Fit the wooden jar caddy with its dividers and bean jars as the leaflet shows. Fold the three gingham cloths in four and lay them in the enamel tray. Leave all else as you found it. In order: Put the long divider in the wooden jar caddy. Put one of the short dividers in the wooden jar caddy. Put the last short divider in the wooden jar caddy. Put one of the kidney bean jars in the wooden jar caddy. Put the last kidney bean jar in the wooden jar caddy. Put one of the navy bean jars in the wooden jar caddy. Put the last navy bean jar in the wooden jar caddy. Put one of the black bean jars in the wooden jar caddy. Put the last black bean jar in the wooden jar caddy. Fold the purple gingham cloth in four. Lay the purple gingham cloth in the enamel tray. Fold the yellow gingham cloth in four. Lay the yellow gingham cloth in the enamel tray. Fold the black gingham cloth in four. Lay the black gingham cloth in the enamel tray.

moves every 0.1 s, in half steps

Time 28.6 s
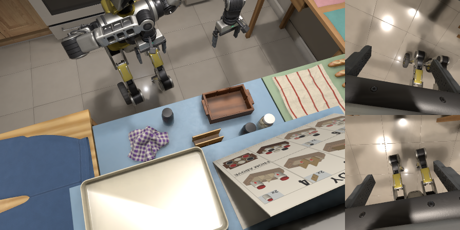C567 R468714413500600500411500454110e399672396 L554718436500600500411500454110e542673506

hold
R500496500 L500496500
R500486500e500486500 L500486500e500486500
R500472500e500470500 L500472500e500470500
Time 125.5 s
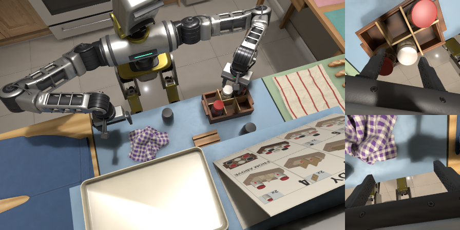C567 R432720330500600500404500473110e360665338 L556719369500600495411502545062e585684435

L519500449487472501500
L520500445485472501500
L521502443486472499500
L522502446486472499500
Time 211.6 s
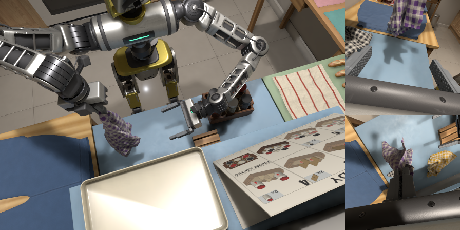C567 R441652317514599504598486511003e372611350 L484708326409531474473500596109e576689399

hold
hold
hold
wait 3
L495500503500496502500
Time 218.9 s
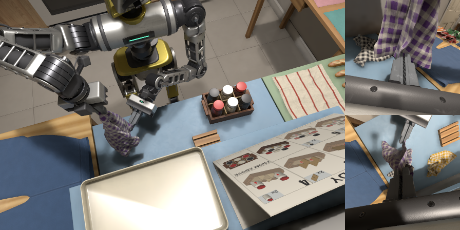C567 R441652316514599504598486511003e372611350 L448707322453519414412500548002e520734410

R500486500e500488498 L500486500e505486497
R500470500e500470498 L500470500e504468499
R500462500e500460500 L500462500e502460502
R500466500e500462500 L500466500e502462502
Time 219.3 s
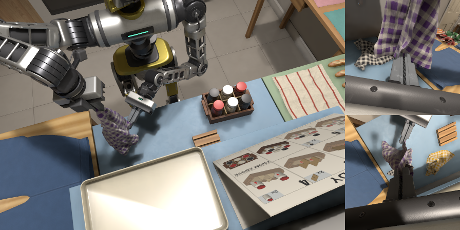C567 R441645316514599504598486511003e372606350 L448700322453519414412500548002e521728409

R500476500e500474500 L500476500e502474502
Le500490500
R500500500
hold
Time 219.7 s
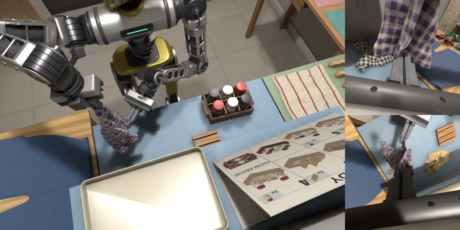C567 R441644316514599504598486510003e372603350 L448699322453519414412500548002e521725409

hold
hold
R500500500500500500537
hold
hold
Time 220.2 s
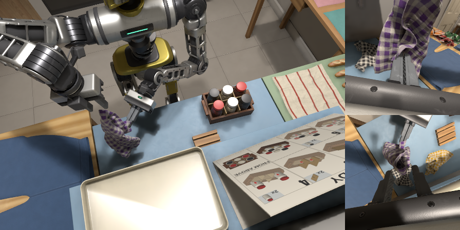C567 R441643316514599504598486511040e372603350 L448699322453519414412500548002e521725409

hold
hold
hold
hold
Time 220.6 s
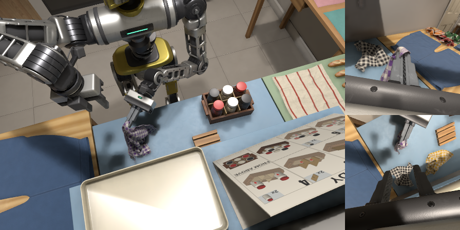C567 R441643316514599504598486510040e372603350 L448699322453519414412500548002e521725409

hold
hold
hold
hold
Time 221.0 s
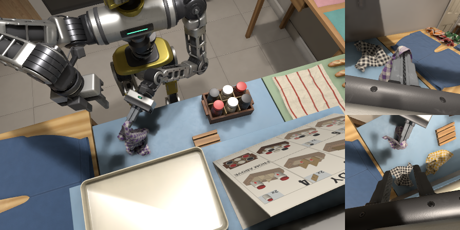C567 R441643316514599504598486510040e372603350 L448699322453519414412500548002e521725409

hold
hold
hold
hold
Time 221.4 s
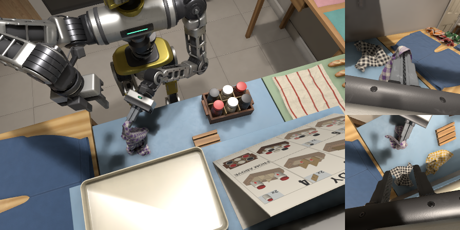C567 R441643316514599504598486510040e372603350 L448699322453519414412500548002e521725409

hold
hold
hold
R486500497500500500503 L500500500502502498500
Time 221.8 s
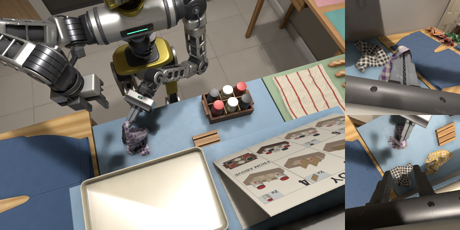C567 R440643316514599504598486511040e372603350 L448699322453519414412500548002e521725409

R471500492500500500508 L500498502505502497500
R454500486 L500496502507502495500
R438500482500500500508 L497492503510502494500
R427500480 L497492503512504492500
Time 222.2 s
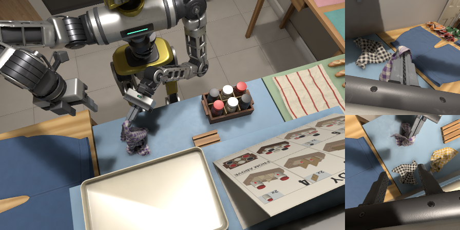C567 R429643313514599504598486511056e365606351 L447697322452527416413501550002e521724405

R421504478500500500504 L497492505514504491500
R434514481498496498500 L499492504514504491500
R452522485497490493500 L499492504514504491500
R474522490494484489500e467542501 L499492506514504491500
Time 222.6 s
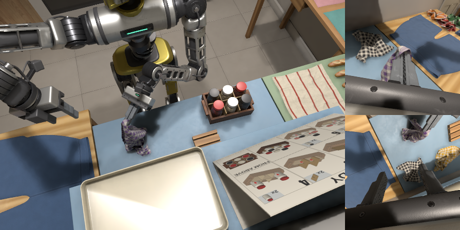C567 R416647309518598503597482516060e356614353 L447696323452539422415501553002e519722398

R489520494493478486500 L499492506514504491500
R495518497493476484500 L499492506514504491500
R498518498494476482500 L499492506514506491500
R498522500492476482500 L499494504514506491500
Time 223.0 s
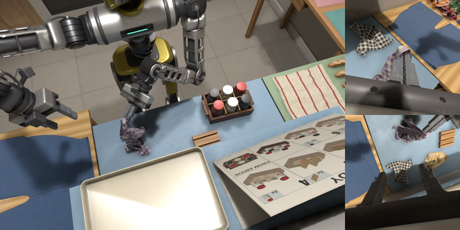C567 R415651309530595502589471534060e350622354 L447694325452551428417501556002e516719391

R498524500492476482500 L499492504514504491500
R500524500494478482500 L499490506514504491500
R502524500493478484500 L501492506513504488500
R502524498491476484500 L503492505512504490500
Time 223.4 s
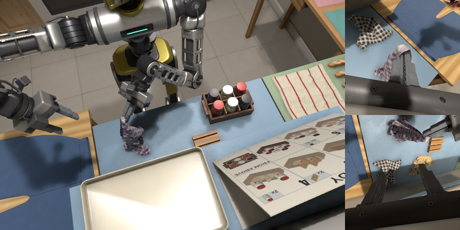C567 R415657309542591503577463552060e345630356 L447692326454562436419502559002e512715383

R500526500494476482500 L503490505514504491500
R500524502494476482500 L501488506514504491500
R500524500494476482500 L501488504514504491500e494472464
R502524500494478482500 L503488505514504491500e502468462
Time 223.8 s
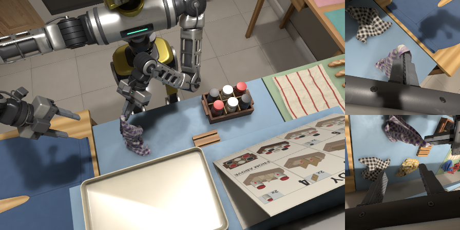C567 R415662309553585507561457567060e342637357 L447690327457571444421501561002e509710376

R502524500492478482500 L505486505514506491500e501468466
R500524502491476484500 L505482505512508492500e501470469
R500526502493476484500 L507478504508510492500e505468468
R503524503494478482500 L511474505506512491500e514464466
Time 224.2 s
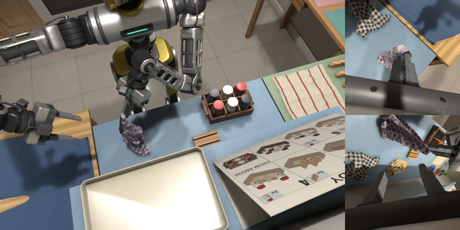C567 R415668309562578513541454579060e340641359 L449685328459578453425501567002e510703369

R503524503492478482500 L514468503506514493500e522458466
R503524503492478482500 L516466502507516495500e526456467
R503524503492478482507 L518464500508516493500e528452467
R506526501490484479500 L518464500506514493500e529448470
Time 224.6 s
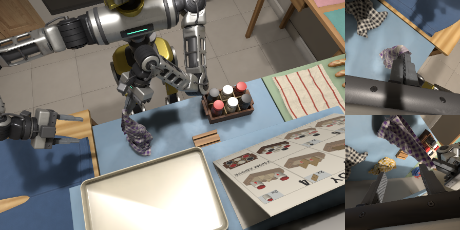C567 R416673310570569519521455587067e339644359 L453678328458583462434501575002e515693361

R508528502487490477512 L518464502506514493500e533448472
R510528502487490475500 L520464502506514493500e532448476
R512528503487490475506 L520462500505516495500e531446480
R512528503487492475500 L521462498505516495500e526448483
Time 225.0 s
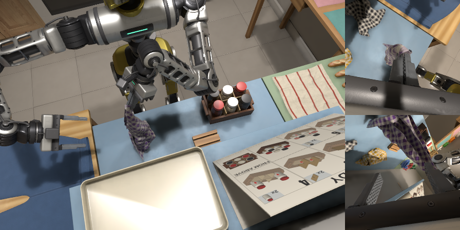C567 R419680310581556518506462592079e337648362 L457669329458586470443500582002e522681356

R512528503487492475506 L519464498506514493500e520452486
R512526503485490474500 L518462500506514493500e521448488
R512526503485490474506 L521462498504514493500e525446491
R513526505487490475500 L524462495504514493500e524444493
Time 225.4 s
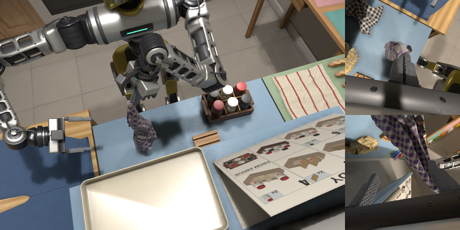C567 R421686311589541519493472596091e337650362 L462661328461589478452500588002e527669353

R513526505487490475506 L524460495504514491500e522442495
R512528503485492474500 L524458495504514491500e519436496
R512526503485492474506 L522458495504514491500e522440501
R511526505487490477500 L524458493504514493500e516440502
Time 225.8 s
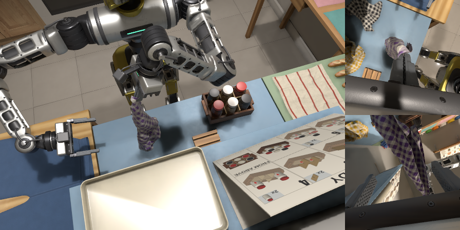C567 R424691311594525522482484597103e339652359 L467652327465592485462500592002e532655352

R511526505487492477505 L524458493504514493500e515440505
R509526504487492477500 L522462495502512492500e513442507
R507522504488492479500 L519466496502512492500e510450508
R507514504491494484500 L515474495501510494500e508458508
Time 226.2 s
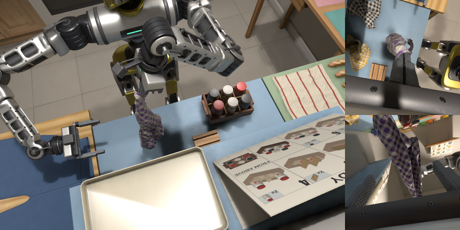C567 R426697312596512526474497597108e342654353 L472643326469595490471500596002e534643354

R505510503494496489500 L511484496503506497500e508474508
R502506500 L504492499
hold
hold
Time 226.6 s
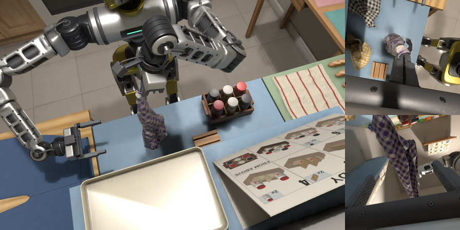C567 R426698312596508527473500596108e344655351 L472642326470595492472500596002e535639355

hold
hold
hold
hold
